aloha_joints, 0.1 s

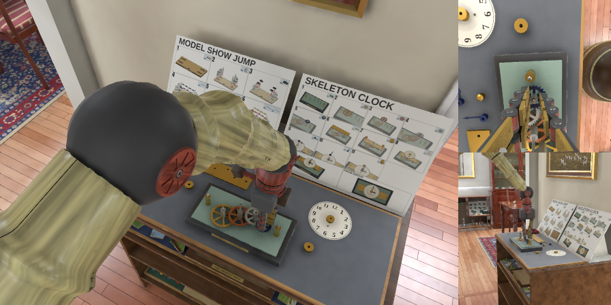R joints 11 27 34 79 0 39 80, 639 -121 89, 1 0 -100, -100 2 -1, 16. Torso joints 259. Base. Camera 200 -225 895, 58 27 -77, 44 -90 1
[0.198, 0.472, 0.593, 1.386, -0.002, 0.679, 1.397, 0.12, 0.259, 0.000, 0.000, 0.000]

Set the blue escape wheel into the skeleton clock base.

[0.198, 0.471, 0.593, 1.386, -0.002, 0.678, 1.397, 0.21, 0.259, 0.000, 0.000, 0.000]
